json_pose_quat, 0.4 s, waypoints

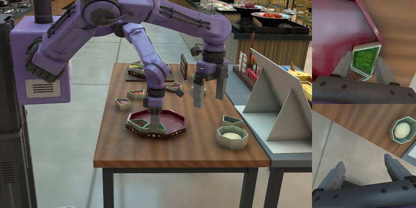R 550 -351 1028, 0 0 -100, 86 50 0, 94. L 430 -135 845, 0 0 -100, -29 -96 0, 54. Base. Camera 175 -1286 1413, 20 90 -38, 98 -20 3
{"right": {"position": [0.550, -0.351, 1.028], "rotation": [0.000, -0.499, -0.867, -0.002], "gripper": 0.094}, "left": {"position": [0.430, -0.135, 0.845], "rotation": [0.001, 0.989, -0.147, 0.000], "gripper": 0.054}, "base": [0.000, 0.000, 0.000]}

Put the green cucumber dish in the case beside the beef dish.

{"left": {"position": [0.429, -0.136, 0.842], "gripper": 0.072}}
